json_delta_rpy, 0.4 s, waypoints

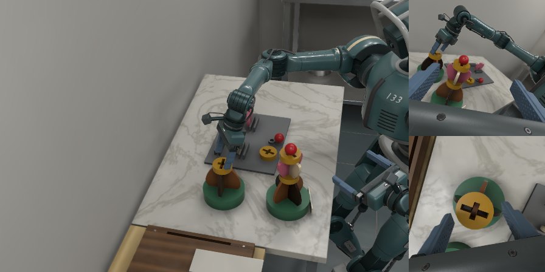R 616 -63 166, 30 1 -95, 1 -100 -1, 75. L 360 257 318, 27 -96 -7, -94 -28 18, 110. Base. Camera 931 1029 1206, -18 -75 -64, -96 29 -7

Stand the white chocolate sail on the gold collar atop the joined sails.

{"right": {"position": {"x": -63.3, "y": -100.8, "z": -3.2}, "rotation": {"roll": 0.1, "pitch": -1.8, "yaw": 27.2}, "grip": 0.33}, "left": {"position": {"x": -0.1, "y": -0.8, "z": 0.2}}}
